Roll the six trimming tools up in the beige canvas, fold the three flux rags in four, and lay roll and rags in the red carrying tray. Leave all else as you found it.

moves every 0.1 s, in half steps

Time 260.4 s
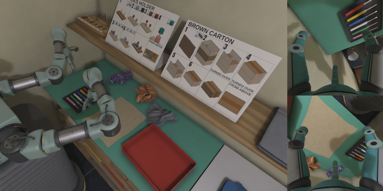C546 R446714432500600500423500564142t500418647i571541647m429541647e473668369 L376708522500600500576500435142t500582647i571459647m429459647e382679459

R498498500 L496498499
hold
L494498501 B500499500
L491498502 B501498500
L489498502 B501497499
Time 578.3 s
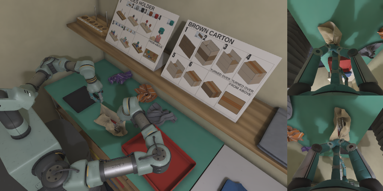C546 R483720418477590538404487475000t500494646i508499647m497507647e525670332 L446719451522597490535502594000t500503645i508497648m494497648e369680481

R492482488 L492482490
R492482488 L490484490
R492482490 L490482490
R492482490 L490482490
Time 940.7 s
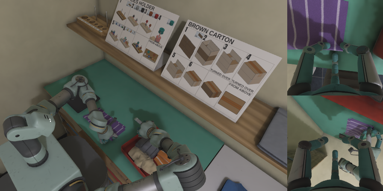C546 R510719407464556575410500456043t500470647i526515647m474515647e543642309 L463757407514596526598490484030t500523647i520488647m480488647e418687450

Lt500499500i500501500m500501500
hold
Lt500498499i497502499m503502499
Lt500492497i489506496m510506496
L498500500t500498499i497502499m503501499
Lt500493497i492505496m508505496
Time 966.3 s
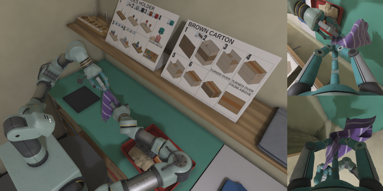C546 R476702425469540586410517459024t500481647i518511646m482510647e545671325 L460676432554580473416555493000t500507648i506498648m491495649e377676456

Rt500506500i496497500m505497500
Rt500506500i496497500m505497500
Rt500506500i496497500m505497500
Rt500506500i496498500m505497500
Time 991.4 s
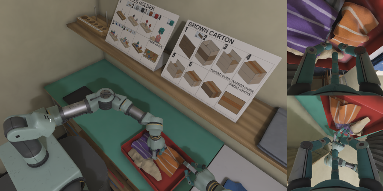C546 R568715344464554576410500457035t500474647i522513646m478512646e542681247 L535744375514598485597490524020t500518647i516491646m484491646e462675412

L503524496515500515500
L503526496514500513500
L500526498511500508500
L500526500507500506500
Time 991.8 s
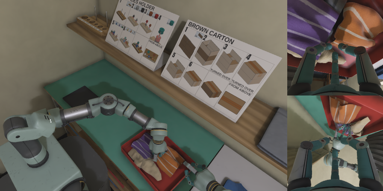C546 R568715344464554576410500457035t500474647i522513646m478512646e542681247 L536749374506600493597495523020t500518646i516491646m484491646e467676404

L498526500
L498526500
L498522500
L500516500
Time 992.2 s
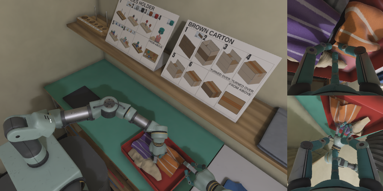C546 R568715344464554576410501457035t500474647i522513646m478512646e542681247 L536753374505600494597496523020t500518646i516491646m484491646e468678402

hold
hold
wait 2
L496498499498500498500
L496498499497500495500
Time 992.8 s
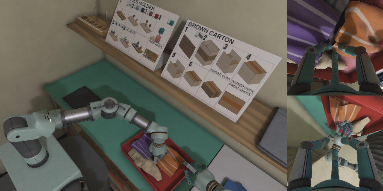C546 R568715344464554576410501457035t500474647i522513646m478512646e542681247 L536755374506600494597496523020t500518646i516491646m484491646e468679402

L498500498493500492500
L498502498489500492500
L500502498488500489500
L500502498488500489500
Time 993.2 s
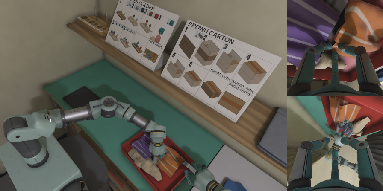C546 R568715344464554576410501457035t500474647i522513646m478512646e542681247 L537755374510599489597493523020t500518646i516491646m484491646e466681405

L500500498490500490500
L498500498491500492500
hold
hold
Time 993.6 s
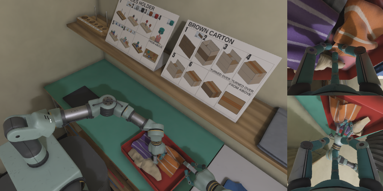C546 R568715344464554576410501457035t500474647i522513646m478512646e542681247 L537756374514598484597490524020t500518646i516491646m484491646e464683409

hold
hold
L496496501
L493496503
L492496507
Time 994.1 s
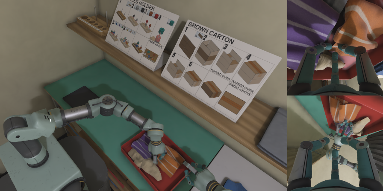C546 R568715344464554576410501457035t500474647i522513646m478512646e542681247 L537756374515598484597490524020t500518646i516491646m484491646e464683409

L492496507
hold
hold
L496496501
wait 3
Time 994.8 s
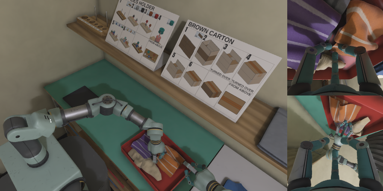C546 R568715344464554576410501457035t500474647i522513646m478512646e542681247 L536756374515598484597489524020t500518646i515491646m484491646e463683410

L496498499504500503500
L498498500509500506500
L498500498511500508500
L498500498512500511500
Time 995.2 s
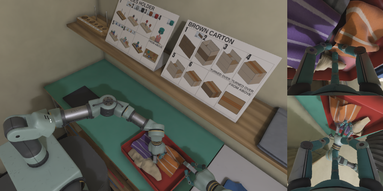C546 R568715344464554576410501457035t500474647i522513646m478512646e542681247 L537756375512598487597491524020t500518646i515491646m484491646e465682407

L498500498512500511500
L498498498512500511500
hold
hold
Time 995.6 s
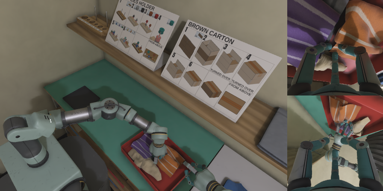C546 R568715344464554576410500457035t500474647i522513646m478512646e542681247 L537756374506600494597496523020t500518646i515491646m484491646e468681401

L496498499
hold
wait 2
L496498499498500498500
L496496501495500495500
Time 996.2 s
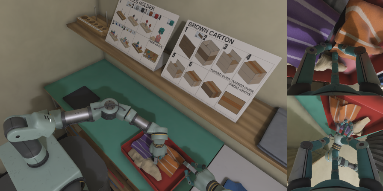C546 R568715344464554576410501457035t500474647i522513646m478512646e542681247 L537756374506600494597495523020t500518646i515491646m484491646e468681401

L496498501491500492500
L495498503491500492500
L494498501
hold
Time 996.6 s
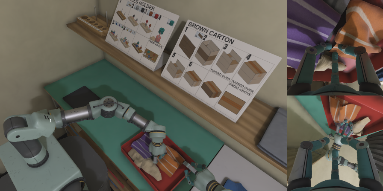C546 R568715344464554576410501457035t500474647i522513646m478512646e542681247 L537756374510599490597493523020t500518646i515491646m484491646e466681405

hold
hold
Lt500496500i497502500m503502500
Lt500495500i496503500m504502500
Lt500495500m504502500
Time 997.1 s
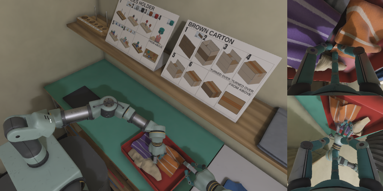C546 R568715344464554576410501457035t500474647i522513646m478512646e542681247 L536756374510599489597493523014t500515647i513492647m486492647e466681405

Lt500495500i496503500m504503500
Lt500495500i496502500m504503500
Lt500495500i496502500m504503500
Lt500495500i495503500m505502500
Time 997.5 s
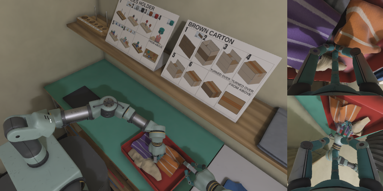C546 R568715344464554576410501457035t500474647i522513646m478512646e542681247 L536756374510599489597493523005t500510647i510494647m490495647e466681405

Lt500494500i495503500m505503500
Lt500494499i494504499m506503499
Lt500492499i497502498m507503499
Lt500498498m507504498
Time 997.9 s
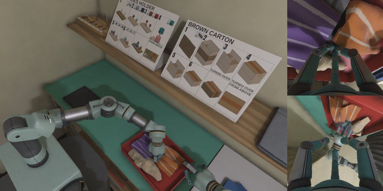C546 R568715344464554576410501457035t500474647i522513646m478512646e542681247 L536756374510599489597493523001t500506648i510493649m493496648e466681405

Lt500487493i482512489m515508490
Lt500478486i470518479m526515479
Lt500471479i462522467m534519467
Lm534519468
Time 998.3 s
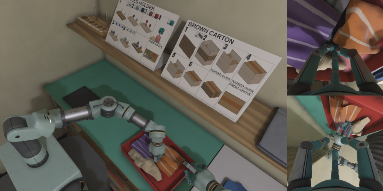C546 R568715344464554576410501457035t500474647i522513646m478512646e542681247 L536756374510599489597493523000t500505647i509494649m494497648e466681405

Lt500472480
Li468520470
hold
hold
L498494500
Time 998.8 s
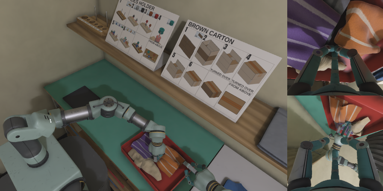C546 R568715344464554576410501457035t500474647i522513646m478512646e542681247 L536756374510599489597493523000t500503646i505495647m495496648e466681405

L498490500
L498484500
L498480500
L498476498
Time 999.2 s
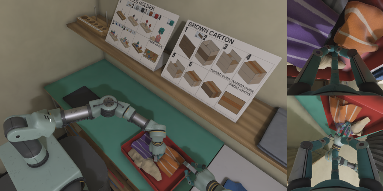C546 R568715344464554576410500457035t500474647i522513646m478512646e542681247 L537754374510599489597493523000t500503646i505495647m495496648e466680405

L498474498
L498476498
L496482497
L496488499
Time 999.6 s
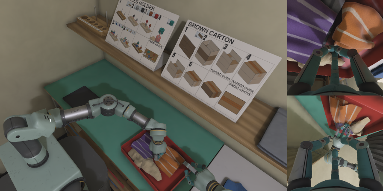C546 R568715344464554576410501457035t500474647i522513646m478512646e542681247 L537751374510599489597493523000t500503646i505495647m495496648e466678405

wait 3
Lt500487491i481513486m520513485
Lt500490494i485510490m515510489
Lt500493495i488507492m512507491
Lt500495496i491505494m509505494
Lt500498498i495502497m506502497
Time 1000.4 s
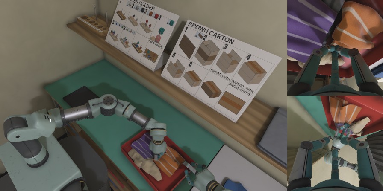C546 R568715344464554576410501457035t500474647i522513646m478512646e542681247 L537751374510599489597493523000t500506646i506496647m493496648e466678405

L496496499498500498500m506502497
L494486501496498497500
L491474504491496494500
L486460507486492489500t500500499i497501498m503501498
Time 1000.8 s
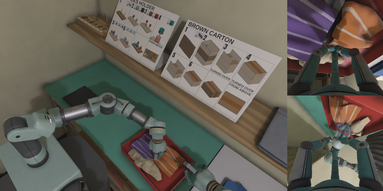C546 R568715344464554576410501457035t500474647i522513646m478512646e542681247 L537749374512598487597492525000t500506646i506495648m493496648e465677407

L483450511481488486500t500504500i501499499m499499499
L479448512479486483500t500509500i507495499m494495499
L479450512477484483500t500506500i505496500m496496499
L477456514475484484500t500507500i507496500m494496500
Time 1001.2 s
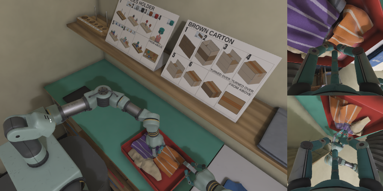C546 R568715344464554576410501457035t500474647i522513646m478512646e542681247 L534741376522595477593486534012t500514646i511492647m489492647e458676418

L477458514473484484500t500505500i505498500m495498500
L474460515470484486500
L472462515470484486500t500504500i504498500m496498500
L472466517470482486500t500502500i503499500m497499500
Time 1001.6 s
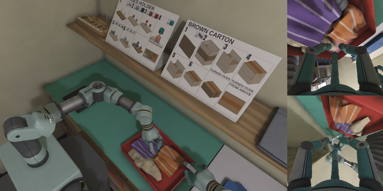C546 R568715344464554576410501457035t500474647i522513646m478512646e542681247 L531735378532588465588485544022t500520646i516490647m484490647e450679429

L472468517470482486500t500503500i503499500m496499500
L472470519468482487500m498499500
L470472518466484487500t500503500i503499500m497499500
L468476518466484489500
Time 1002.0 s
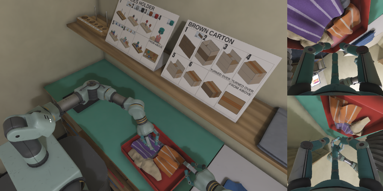C546 R568715344464554576410501457035t500474647i522513646m478512646e542681247 L528731380541579455583487554027t500522646i519489647m481489647e439685437

L467480520466484489500t500503500i503499500m497499500
L467484520466482489500i502499500m498499500
L467488522464482488500t500502500i502499500m498499500
L470492518469484492500
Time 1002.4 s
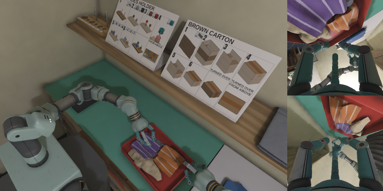C546 R568715344464554576410501457035t500474647i522513646m478512646e542681247 L522728384552565444576495565034t500525646i522488647m478488647e428693443

L474494515475488493500m499499500
hold
L489498504492496498500
L496496501
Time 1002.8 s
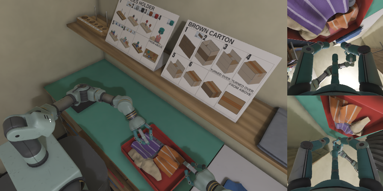C546 R568715344464554576410501457035t500474647i522513646m478512646e542681247 L520727385556559441573499568035t500525646i522487647m478487647e422699445

L496498499498500500500
hold
hold
hold
L503498496506504501500
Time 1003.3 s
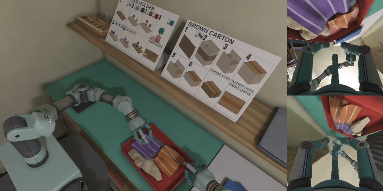C546 R568715344464554576410500457035t500474647i522513646m478512646e542681247 L520727385556558441573500568035t500525646i522487647m478487647e422700445

L508498491512506502500i499500499m501501499
L517498485522512504500t500497499i495503498m506503498
L522500482529514506500t500498500i499501500m501501500
L526502481535516509500t500496499i495503498m505503498
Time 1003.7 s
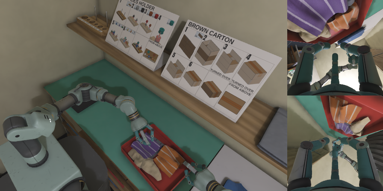C546 R568715344464554576410501457035t500474647i522513646m478512646e542681247 L523728383551565444577495564029t500524646i519489645m481489646e427695444

L526506481537518510500t500499501i500500501m499500501
L524510481536518512500t500497499i496502499m505503499
L524512481536518514500t500500501i501499502m499499502
L522514482534516513500t500497499i496502499m504502499
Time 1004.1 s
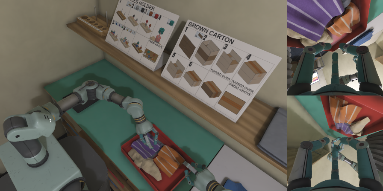C546 R568715344464554576410500457035t500474647i522513646m478512646e542681247 L527730381542578454583488554024t500521646i517490646m483490646e438685438

L522518482534516513500t500500501i501500501m499499501
L520520484532516515500t500498500i497502499m504502499
L520522484532516515500t500502501i501499501m499499501
L520524484531516517500t500498499i497502499m504502499
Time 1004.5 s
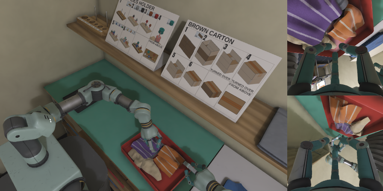C546 R568715344464554576410501457035t500474647i522513646m478512646e542681247 L531734378531589465589486544022t500520646i516491646m484491646e449678430

L518526483531516517500t500501501i501499501m499500501
L517528485531516519500t500497499i497502499m503502499
L517530485529514518500t500499501i501499501m498499501
L517536485530514523500t500499500
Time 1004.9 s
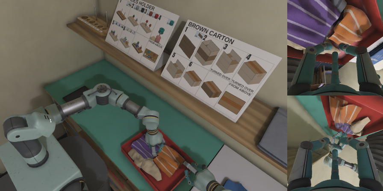C546 R568715344464554576410501457035t500474647i522513646m478512646e542681247 L534739376519596479594489533019t500519646i515491646m486492646e459673418

L515540485532514523500
L513546486530514525500
L511548488526512522500
L506546493518508514500
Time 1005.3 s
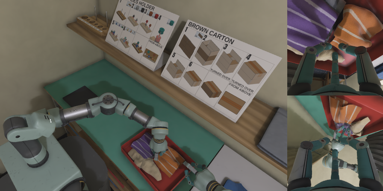C546 R568715344464554576410501457035t500474647i522513646m478512646e542681247 L536747374505600494597497525022t500519646i516490647m484490647e468674401

L501540496
L496534499
L496530501
L496524499500500500500
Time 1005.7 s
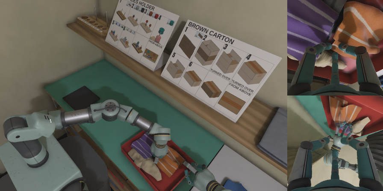C546 R568715344464554576410501457035t500474647i522513646m478512646e542681247 L537753374502600498597499523022t500519646i516490647m484490647e470678396

L496518499
L496512499
L496508499
hold
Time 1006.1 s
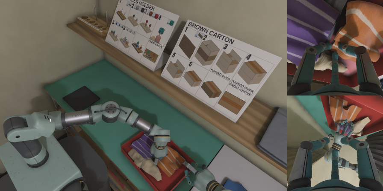C546 R568715344464554576410501457035t500474647i522513646m478512646e542681247 L537757374501600498597499523022t500519646i516490647m484490647e470680396

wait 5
L496498501
Lt500501501
L496500501
hold
hold
hold
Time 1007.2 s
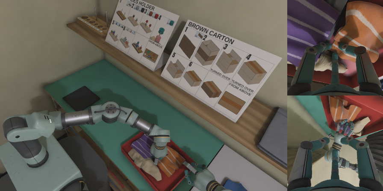C546 R568715344464554576410501457035t500474647i522513646m478512646e542681247 L537757374502600498597499523022t500519647i516490647m484490647e470680396

Lt500494500i496503500m505503500
hold
Lt500494500i495503500m505503500
Lt500494500i495503500m505503500
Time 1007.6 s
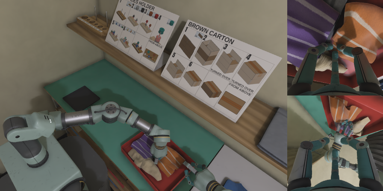C546 R568715344464554576410501457035t500474647i522513646m478512646e542681247 L537757374502600498597499523012t500513647i513493647m488493647e470680396

Lt500494500i495503500m505503500
Lt500494499i494503499m506503499
L496500499t500493499i494503499m507504498
Lt500494500i495502500m507504499
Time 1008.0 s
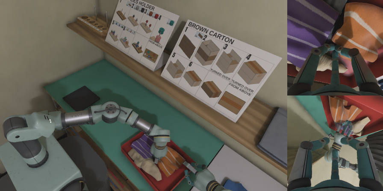C546 R568715344464554576410501457035t500474647i522513646m478512646e542681247 L537757374501600498597499523001t500506647i509496647m491495648e470680396

Lt500495500i494502500m502501499
Li497500499m504502498
Lt500487493i484508490m517510490
Lt500479486i473514479m529517479
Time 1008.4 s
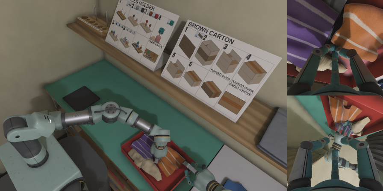C546 R568715344464554576410501457035t500474647i522513646m478512646e542681247 L537757374501600498597499523000t500504648i508497648m492495648e470680395

Lt500472479i466519469m535521469
Lt500473480
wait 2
L494496499
L494492499
L495486497498500498500
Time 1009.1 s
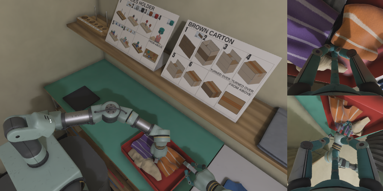C546 R568715344464554576410501457035t500474647i522513646m478512646e542681247 L537756374501600498597499523000t500502647i507496648m494495647e470680396

L495480497496500497500
L496474497
L495474497496500497500
L496476497
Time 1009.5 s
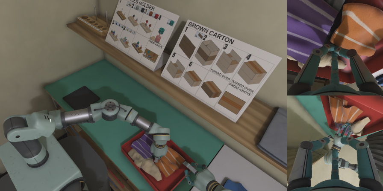C546 R568715344464554576410501457035t500474647i522513646m478512646e542681247 L537753373503600496597498523000t500502647i507496648m494495647e469678397

L496482499496500497500
L496488499498500498500
L496492499
hold
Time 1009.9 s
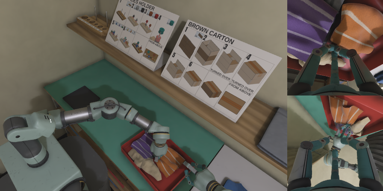C546 R568715344464554576410501457035t500474647i522513646m478512646e542681247 L537751373504600496597497523000t500502647i507496648m494495647e469677399

hold
hold
L496490499498498500500
L498482502496494497500
L500472502493488494500
